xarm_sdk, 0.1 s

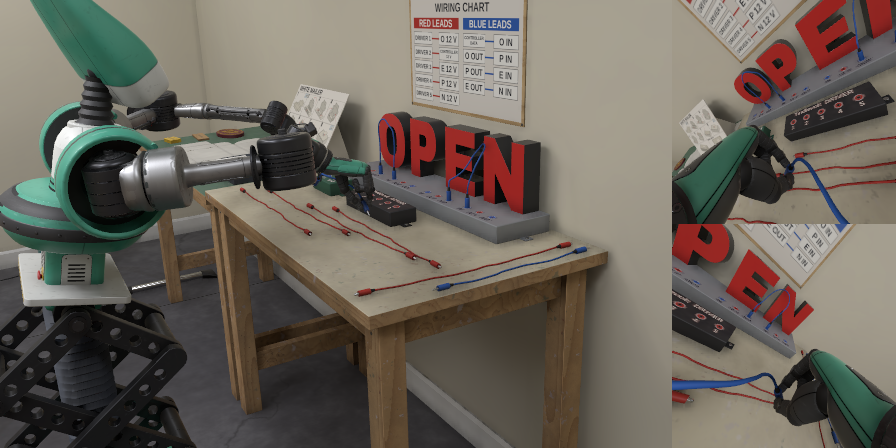R 628 -49 114, 27 -10 -96, 94 -21 28, 0, tips 13 36 125, 16 58 126, 6 44 64, -10 42 58, -21 41 52. L 627 222 117, 9 7 -99, -90 -42 -11, 1, tips 14 -36 124, 16 -59 125, 6 -45 65, -10 -43 57, -21 -41 52. Base. Camera -77 -1447 578, 39 87 -31, 90 -43 -6
right.set_servo_cartesian([628.1, -49.0, 114.0, 163.6, 2.0, 77.0])
right.set_gripper_position(3)
right.move_thumb(13.5, 35.8, 124.5)
right.move_index(15.8, 58.1, 126.1)
right.move_middle(6.4, 44.2, 64.5)
right.move_ring(-9.9, 42.1, 57.6)
right.move_little(-21.5, 40.9, 52.3)
left.set_servo_cartesian([627.0, 222.5, 116.5, -173.6, 1.7, -65.0])
left.set_gripper_position(6)
left.move_thumb(14.0, -36.3, 123.7)
left.move_index(16.1, -59.0, 125.0)
left.move_middle(6.0, -44.8, 64.6)
left.move_ring(-10.2, -42.6, 57.2)
left.move_little(-21.4, -40.9, 52.0)
base.move(0.0, 0.0, 0.0)

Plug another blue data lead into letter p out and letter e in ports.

right.set_servo_cartesian([654.0, -57.4, 123.7, 163.1, -6.6, 74.5])
right.set_gripper_position(0)
right.move_thumb(15.3, 43.9, 122.4)
right.move_index(17.0, 50.3, 123.8)
right.move_middle(6.4, 44.2, 64.6)
right.move_ring(-10.0, 42.2, 56.9)
right.move_little(-21.0, 40.9, 51.9)
left.set_servo_cartesian([653.7, 197.4, 126.1, -173.4, -6.9, -63.0])
left.set_gripper_position(0)
left.move_thumb(15.0, -41.3, 122.7)
left.move_index(16.1, -53.0, 123.0)
left.move_middle(6.0, -44.8, 63.6)
left.move_ring(-10.2, -42.6, 56.2)
left.move_little(-21.4, -41.9, 51.0)
